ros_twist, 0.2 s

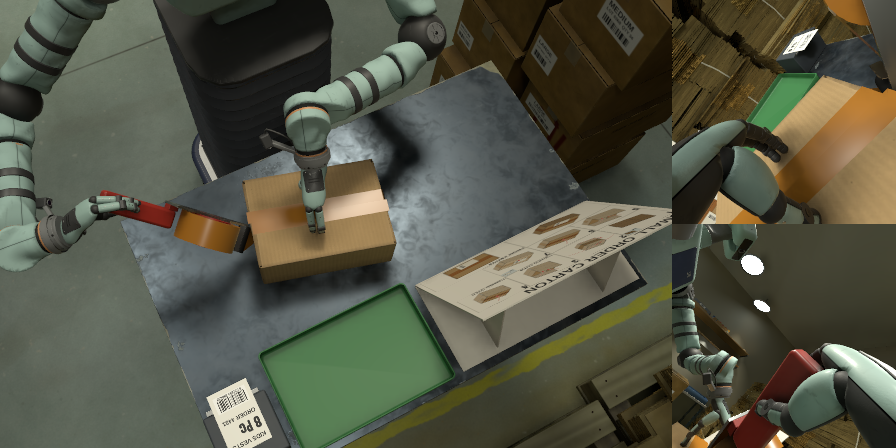R 369 -362 1056, 14 90 -40, 15 38 91, 13, tips 21 25 104, 13 53 105, 4 48 103. L 456 -70 916, 1 0 -100, -96 27 -1, 63, tips 13 -1 105, 18 -77 105, 3 -77 105. Base. Camera 912 -281 2092, -32 19 -93, 46 89 2

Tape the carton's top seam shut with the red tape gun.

right_twist: {linear: {x: -0.005, y: -0.012, z: 0.000}, angular: {x: 0.00, y: 0.00, z: 0.00}}
right_gripper: {position: 0.000}
right_thumb: {thumb_x: -0.010, thumb_y: 0.000, thumb_z: 0.001}
right_index: {index_x: 0.000, index_y: 0.000, index_z: 0.000}
right_middle: {middle_x: 0.000, middle_y: 0.000, middle_z: 0.000}
left_twist: {linear: {x: 0.000, y: 0.000, z: 0.000}, angular: {x: 0.00, y: 0.00, z: 0.00}}
left_gripper: {position: 0.065}
left_thumb: {thumb_x: 0.000, thumb_y: 0.000, thumb_z: 0.000}
left_index: {index_x: 0.000, index_y: 0.000, index_z: 0.000}
left_middle: {middle_x: 0.001, middle_y: -0.005, middle_z: 0.001}
cmd_vel: {linear: {x: 0.000, y: 0.000}, angular: {z: 0.00}}
